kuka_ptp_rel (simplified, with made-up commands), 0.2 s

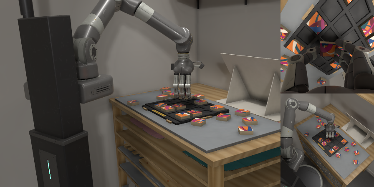R joints -21 52 -58 107 35 64 81, 542 -205 91, -3 -1 -100, -94 -33 3, 46, tips 0 -35 176, 30 34 178, 0 34 178, -30 33 178. Torso joints 828. Base. Camera -777 -997 482, 75 62 -24, 62 -78 -6

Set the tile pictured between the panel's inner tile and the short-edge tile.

PTP_REL {A1 0.58, A2 1.04, A3 -4.10, A4 3.81, A5 3.64, A6 1.74, A7 8.72}
GRIP(31.1)
SET_torso({t1 -1.5})
